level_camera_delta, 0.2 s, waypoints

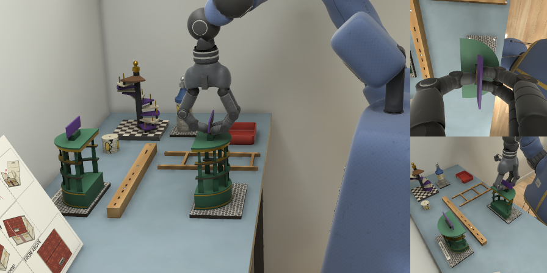R -8 555 1568, 3 100 1, 99 -2 -16, 5, tips 0 -17 158, 15 10 159, -15 11 160. Base. Camera 1543, -1 34 94, 100 4 0

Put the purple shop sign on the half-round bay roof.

R500500500500500500502t500500500i500500500m500502500
